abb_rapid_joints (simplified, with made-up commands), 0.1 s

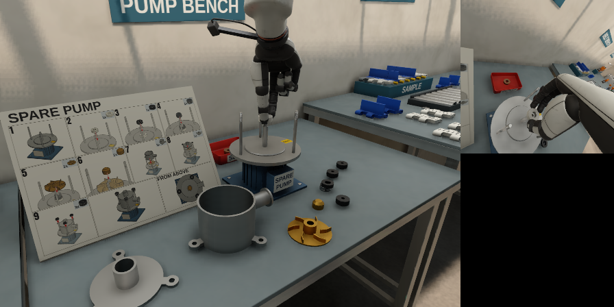R joints -22 24 100 -63 73 88, 641 89 207, -1 -1 -100, 44 -90 0, 27, tips 21 39 177, 34 87 178, 9 87 178, -15 61 80, -32 59 72. Torso joints 542. Base. Camera 215 708 426, 61 -68 -41, -75 -66 -1
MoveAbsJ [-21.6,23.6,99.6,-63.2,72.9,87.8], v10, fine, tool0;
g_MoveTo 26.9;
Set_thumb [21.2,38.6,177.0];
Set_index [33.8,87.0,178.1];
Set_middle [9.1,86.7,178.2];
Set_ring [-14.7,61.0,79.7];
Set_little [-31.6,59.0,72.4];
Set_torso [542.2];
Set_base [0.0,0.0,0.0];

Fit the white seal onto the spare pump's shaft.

MoveAbsJ [-21.7,24.3,100.0,-63.3,71.8,89.2], v80, fine, tool0;
g_MoveTo 12.1;
Set_thumb [22.0,51.8,174.1];
Set_index [32.7,81.1,176.2];
Set_middle [8.9,80.9,176.0];
Set_ring [-15.0,61.4,79.5];
Set_little [-30.6,59.0,72.9];
Set_base [0.2,0.0,0.0];
